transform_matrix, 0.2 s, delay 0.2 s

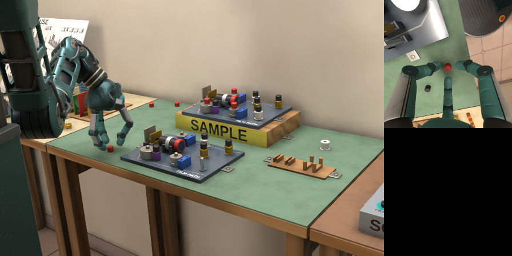R 399 40 29, 0 0 -100, -40 92 0, 35, tips 0 -26 152, 23 13 152, -22 13 153. Base. Camera -588 -613 480, 86 37 -35, 37 -93 -6
matrix: -0.916 -0.402 -0.001 0.399 -0.402 0.916 0.000 0.040 0.001 0.001 -1.000 0.029; gripper: 0.035; thumb: 0.000 -0.026 0.152; index: 0.023 0.013 0.152; middle: -0.022 0.013 0.153
base: 0.000 0.000 0.000

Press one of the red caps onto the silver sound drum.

matrix: -0.916 -0.402 0.000 0.399 -0.402 0.916 0.000 0.039 0.000 0.000 -1.000 0.019; gripper: 0.020; thumb: 0.000 -0.017 0.152; index: 0.017 0.010 0.152; middle: -0.014 0.008 0.153
